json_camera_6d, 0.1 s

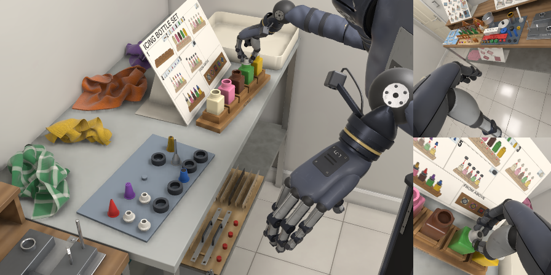R 136 -269 1748, -3 75 66, -87 -35 36, 12, tips 15 31 124, 25 59 126, 6 58 125, -10 43 56, -22 42 51. L 145 120 757, 0 79 62, 90 -27 34, 96, tips 15 12 123, 21 -106 124, 4 -106 125, -13 -107 122, -28 -104 102. Camera 997, 0 -79 -62
{"right": {"position": [0.136, -0.269, 1.748], "rotation": [-0.498, 0.558, -0.664, -0.866, -0.349, 0.357], "gripper": 0.012, "thumb": [0.015, 0.031, 0.124], "index": [0.025, 0.059, 0.126], "middle": [0.006, 0.058, 0.125], "ring": [-0.010, 0.043, 0.056], "little": [-0.022, 0.042, 0.051]}, "left": {"position": [0.145, 0.120, 0.757], "rotation": [-0.436, -0.554, 0.710, 0.900, -0.270, 0.343], "gripper": 0.096, "thumb": [0.015, 0.012, 0.123], "index": [0.021, -0.106, 0.124], "middle": [0.004, -0.106, 0.125], "ring": [-0.013, -0.107, 0.122], "little": [-0.028, -0.104, 0.102]}}

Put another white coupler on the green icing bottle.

{"right": {"position": [0.136, -0.268, 1.749], "rotation": [-0.498, 0.558, -0.664, -0.867, -0.345, 0.360], "gripper": 0.019, "thumb": [0.015, 0.027, 0.124], "index": [0.025, 0.063, 0.126], "middle": [0.006, 0.062, 0.125], "ring": [-0.010, 0.042, 0.056], "little": [-0.022, 0.042, 0.051]}, "left": {"position": [0.145, 0.120, 0.757], "rotation": [-0.437, -0.553, 0.709, 0.899, -0.270, 0.344], "gripper": 0.096, "thumb": [0.015, 0.012, 0.123], "index": [0.021, -0.106, 0.124], "middle": [0.004, -0.106, 0.125], "ring": [-0.013, -0.107, 0.122], "little": [-0.028, -0.104, 0.102]}}
